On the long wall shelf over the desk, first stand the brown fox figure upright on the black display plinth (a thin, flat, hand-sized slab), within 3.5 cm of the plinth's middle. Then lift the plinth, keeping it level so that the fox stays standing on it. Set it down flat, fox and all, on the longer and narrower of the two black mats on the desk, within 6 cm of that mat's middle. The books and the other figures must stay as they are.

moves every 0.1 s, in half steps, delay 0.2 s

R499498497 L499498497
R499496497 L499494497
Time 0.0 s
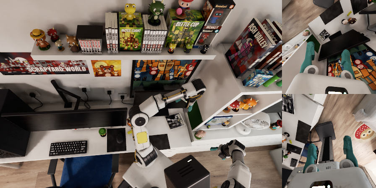C560 R646760296500600500577500437072e603670242 L577703352500600500422500563072e510680323

R499486497e500488500 L499486497e500488500
R499472497e500472500 L499472497e500472500
R499458497e502458501 L499458497e500458500
R499448497e500454500 L499448497e502452501
R499440497e497452496 L499440497e504450500
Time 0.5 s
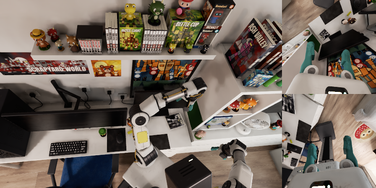C560 R646757296500600500577500437072e603668242 L577700352500600500422500563072e510678323

R498444499e498452499 L499444497e503452499
R498446499e498452499 L500446496e502452501
R499450497e500452500 L499450497e500452500
R501454498e502452501 L499452497e500454500
R499456497e502454501 L497454496e498454499
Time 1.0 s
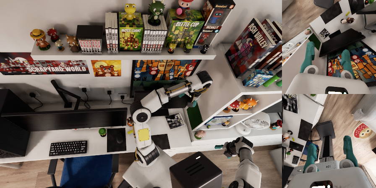C560 R646743296500600500577500437072e602654242 L578686352500600500422500563072e510664323

R499454497e500454500 L497454496e499454502
R499450497e500452500 L499452497e500454500
R499450497e500452500 L499450497e502452501
R499450497e500452500 L499450497e500452500
R499454497e502452501 L499454497e500452500
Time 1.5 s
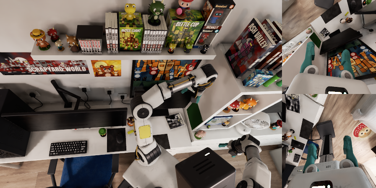C560 R646732296500600500577500437072e602643242 L577675352500600500422500563072e510653323

R499452497e500452500 L500452496e500452500
R499454497e501454503 L500454496e500454500
R499462497e502454505 L499462497e497456501
R499478497e504466506 L499476497e495468502
R499490497
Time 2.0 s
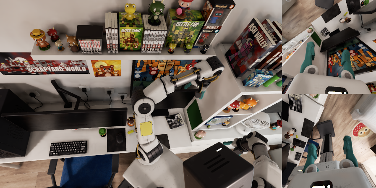C560 R646721296500600500577500437072e603632242 L577664352500600500423500563072e510642323

hold
hold
L489500506508502502486
L478506514515504505500
L465514528523504513500
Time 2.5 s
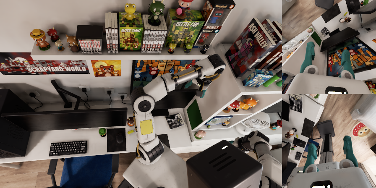C560 R647720296500600500577500437072e603629242 L577663353500600501423499563072e509640323

L454520536528504520500
L443528546535506530500e484492477
L434532551539506540500
L427534552539506549500
L422534549538504555500
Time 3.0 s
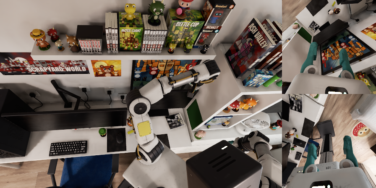C560 R646720296500600500577500437072e603629243 L566669363482595525429470563058e505639319

L420532549535506558500e504486473
L418530548531506561500e509484471
L416530547528506562500e513484473
L413528543527508561500e513486477
L412528542524508562500e517486477
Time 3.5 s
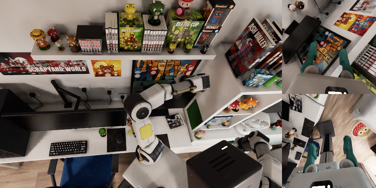C560 R646720296500600500577500437072e603629243 L547678375444567549457427552058e505636314

L411526540523510564500e524484478
L410524537521510563500
L407520534519512564500
L403518532517514563500
L397516531517518563500
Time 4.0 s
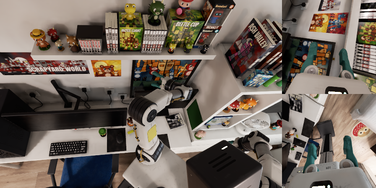C560 R646720296500600500577500437072e603629243 L525684385425523562504408539058e511633310

L391512526515520562500
L383510523512522563500
L376502515509524562500e456516508
L370494508503526559500e453510491
L366482499494528555500e469498463
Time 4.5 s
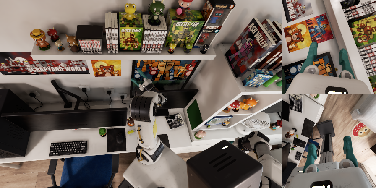C560 R646720296500600500577500437072e603629242 L502687392433482572550418526058e510634312

L367470491485530550500e489488448
L370458481475530548500e515478439
L372446475466528544500e535474444
L378436474459526540500e544478452
L380428473454524538500e536484462
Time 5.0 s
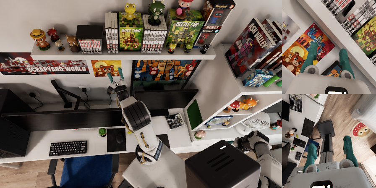C560 R646720296500600500577500437072e603629243 L468680391467469589586452515058e506633302

L384424474448520535500e521490474
L383420476446518534500e502496486
L385416481445514532500
L390418484448512526500
L403424490455506521500
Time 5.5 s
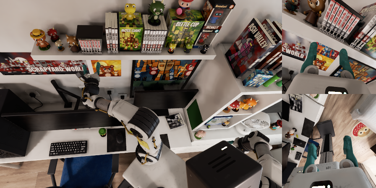C560 R646720296500600500577500437072e603629243 L441663386489502599598484511058e509631297

L418436495462502515500
L439450498473500511500
L458464500481498507500
L480480500
hold
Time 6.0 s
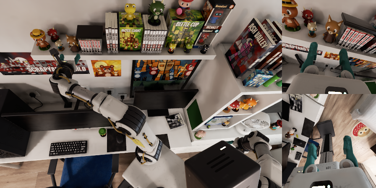C560 R646720296500600500577500437072e603629243 L423650386491529595600499510058e499635300

hold
hold
hold
hold
hold
L504494497
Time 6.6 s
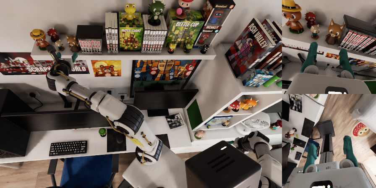C560 R646720296500600500577500437072e603629243 L422648386490531595599500511058e497636301

hold
hold
hold
hold
L500512513
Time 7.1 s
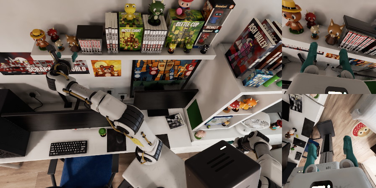C560 R646720296500600500577500437072e603629243 L422648386490531595599500511058e498636301

L502524529499500502500
L502534543
L502534547
L500532551
L501528549500500500500
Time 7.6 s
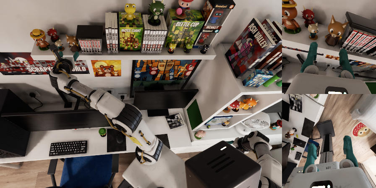C560 R646720296500600500577500437072e603629243 L422654393490531595599500511058e495638305

L501518540
L501508531
L496500522499500502500
L493498514
L499496506
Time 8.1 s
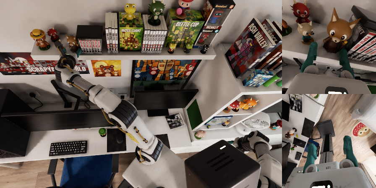C560 R646720296500600500577500437072e603629242 L421658403490531594599500510058e491641310

L509498500
L511498501
L508496506
L503498512
L499498515
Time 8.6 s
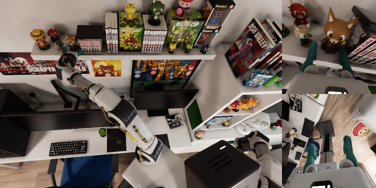C560 R646720295500600500577500437072e603629242 L422658405490532594599501510058e491642311

L498500519
L500498518
hold
hold
hold
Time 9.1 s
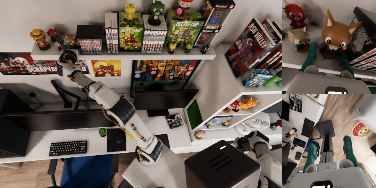C560 R646720296500600500577500437072e603629243 L421659409490532594599501510058e490644313

L502496496
hold
L501498498500500500477
hold
hold
hold
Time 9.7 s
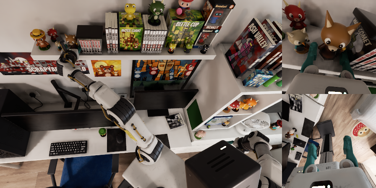C560 R646720296500600500577500437072e603629243 L421658409490532594599501510058e490644313

hold
hold
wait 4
L503498495
hold
hold
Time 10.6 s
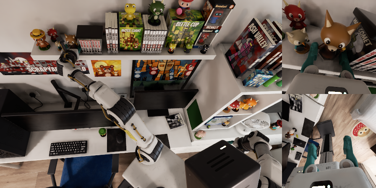C560 R646720296500600500577500437072e603629242 L421658409490532594599501510054e490644313

hold
hold
L501484487
L502470477
L505454461
L508444451
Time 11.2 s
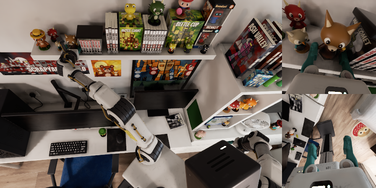C560 R646720296500600500577500437072e603629243 L421657408490532594599501510054e491643312

L510422450501496498500
L512404461501494498500
L515392483503490499500
L522394504502488501500
L541418530502488501500
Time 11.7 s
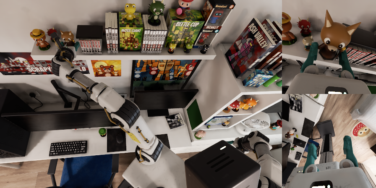C560 R646720295500600500577500437072e603629243 L423640399488532594599500513054e495639309

L561448553502490501500e525492512
L573474565
L572490563500494500500
L560504550
L547514537
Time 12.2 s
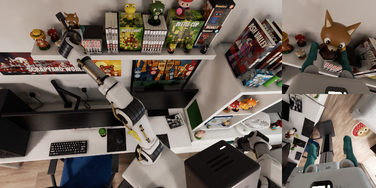C560 R646720296500600500577500437072e603629242 L433626408481531593598500520054e499638311

L529522523
L516522512
L509516504
L505506498
hold
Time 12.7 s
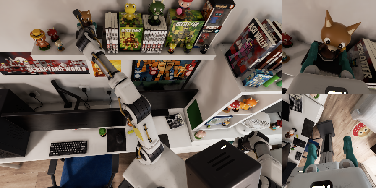C560 R646720296500600500577500437072e603629242 L443630417479531593597500522054e504636313

hold
hold
L500504496
L501510494
L503512493
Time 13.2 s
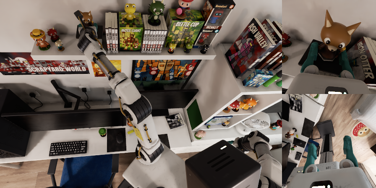C560 R646720296500600500577500437072e603629242 L443631417479531593598500522054e505636313

L503510493502500501518
hold
hold
hold
hold
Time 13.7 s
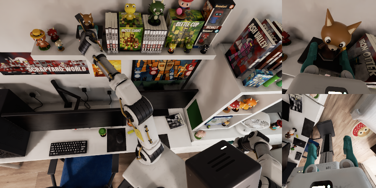C560 R646720296500600500577500437072e603629242 L443634417479530593597500522072e506635311

hold
hold
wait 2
L505494480
L509490462
L514484438499500497500
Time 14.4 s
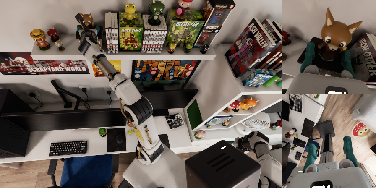C560 R646720296500600500577500437072e603629242 L443634417479530593598500522072e506635311

L516482424501500494468
L508486426505500480500
L499494442509498467500
L485502457513498453500
L476508467518498447500
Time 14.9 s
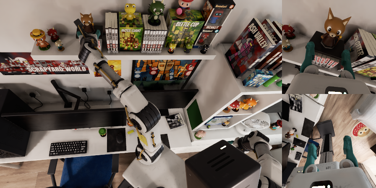C560 R646720295500600500577500437072e603629243 L446631403481530594597492522072e512631301

L472512471521498441500
L472512469522498440500
L476508467521498437500
L478508467521496437500
L478508476520496439500
